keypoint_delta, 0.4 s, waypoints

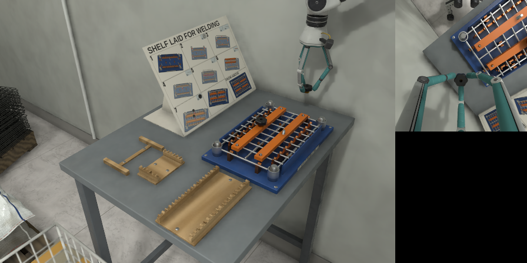R 343 534 1076, 0 100 0, -96 0 27, 32, tips 0 -23 202, 19 11 202, -19 11 202. Base. Camera 640, -2 55 84, 100 3 0

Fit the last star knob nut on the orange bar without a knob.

R474502453484501529517501472t500504499i495497499m506497499
